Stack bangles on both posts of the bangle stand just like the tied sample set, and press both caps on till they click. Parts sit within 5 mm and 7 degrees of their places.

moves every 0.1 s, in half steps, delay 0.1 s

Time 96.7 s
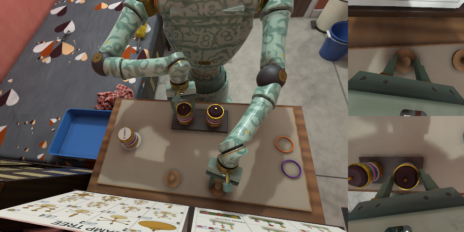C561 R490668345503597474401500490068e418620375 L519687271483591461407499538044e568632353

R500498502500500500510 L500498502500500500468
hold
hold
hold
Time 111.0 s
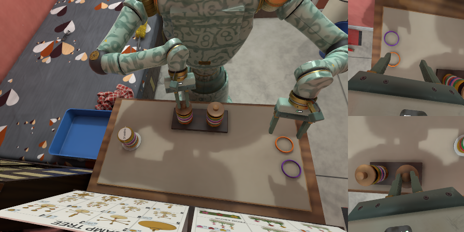C561 R490658345505591458401500490023e417618375 L578658311490591459403500525078e634632378

R500498500500500500540
R500498500500500500540
R500498502500500500540
hold
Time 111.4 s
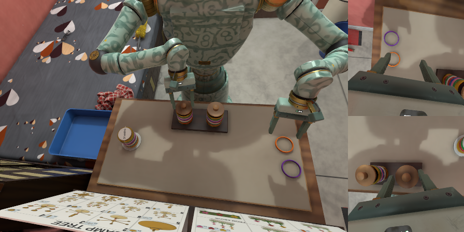C561 R490657345505591458401500490078e417618375 L578658311490591459403500525078e634632378

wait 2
R498498500
R494484499
R483470496
R458472489500502500500
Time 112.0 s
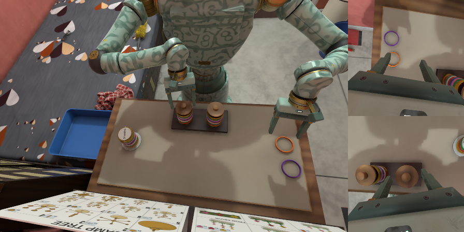C561 R489655345505591458401500490078e415616376 L578658311490591459403500525078e634632378

R431484480
R410494473500504500500
R400500470
R398504470500504502500
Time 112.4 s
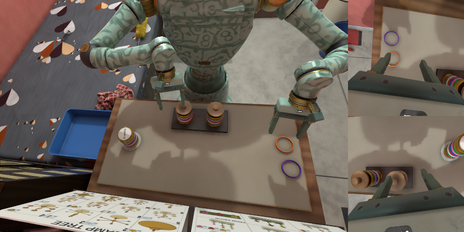C561 R474653340504591458400500492078e403616386 L578658311490591459403500525078e634632378

R396504471
R395502469498504500500
R395502469498504500500
R397504468500504500500
